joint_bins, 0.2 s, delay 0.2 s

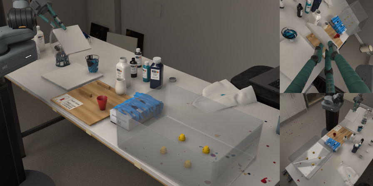R joints -71 -62 35 103 -64 98 -142, 80 427 317, 76 1 -65, 65 -13 75, 19. Torso joints 829. Base. Camera 1295 -901 904, -44 76 -48, 87 50 0

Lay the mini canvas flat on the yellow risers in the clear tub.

128 128 128 128 128 128 128 20 128 136 126 128
